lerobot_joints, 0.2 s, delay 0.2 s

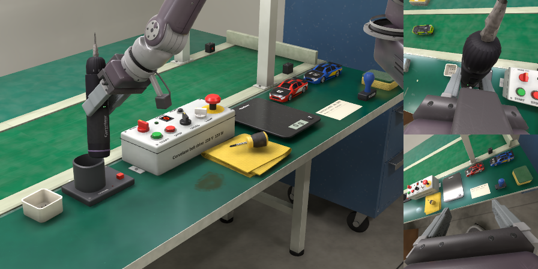R joints -18 0 56 107 -55 -30 -141, 400 22 1033, 39 56 -73, 66 -72 -20, 94. L joints 90 45 34 71 -58 -18 15, 118 769 948, 26 62 -74, 72 -64 -28, 42. Torso joints 798. Camera -1101 650 1459, 90 -7 -43, -7 -100 0
{"right_j1.pos": -18.4, "right_j2.pos": -0.5, "right_j3.pos": 55.6, "right_j4.pos": 106.5, "right_j5.pos": -55.0, "right_j6.pos": -30.0, "right_j7.pos": -140.5, "right_grip.pos": 100, "left_j1.pos": 90.2, "left_j2.pos": 44.8, "left_j3.pos": 33.7, "left_j4.pos": 71.5, "left_j5.pos": -58.1, "left_j6.pos": -18.3, "left_j7.pos": 14.6, "left_grip.pos": 45, "t1.pos": 798.3}

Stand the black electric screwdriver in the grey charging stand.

{"right_j1.pos": -18.3, "right_j2.pos": -0.5, "right_j3.pos": 55.6, "right_j4.pos": 106.5, "right_j5.pos": -55.0, "right_j6.pos": -30.0, "right_j7.pos": -140.6, "right_grip.pos": 100, "left_j1.pos": 93.6, "left_j2.pos": 52.8, "left_j3.pos": 28.6, "left_j4.pos": 69.3, "left_j5.pos": -58.0, "left_j6.pos": -30.1, "left_j7.pos": 29.5, "left_grip.pos": 34, "t1.pos": 798.4}
